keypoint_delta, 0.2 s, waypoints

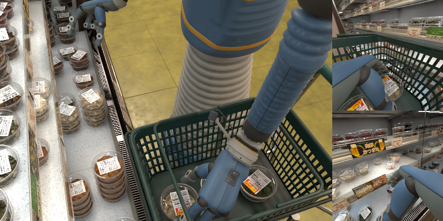R -385 876 1237, -34 74 -58, -89 -5 45, 129, tips 27 -3 198, 41 152 200, 11 152 200, -18 64 106. L 51 876 406, -55 83 7, 17 3 98, 132, tips 26 4 198, 42 -154 200, 11 -153 200, -18 -65 103. Camera 1161, 0 75 66, 100 0 0

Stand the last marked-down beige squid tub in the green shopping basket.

R500500500t500499500i500500500m500501500r500500500 L500500500500500495502500504t500500500i500500500m500500500r500500503
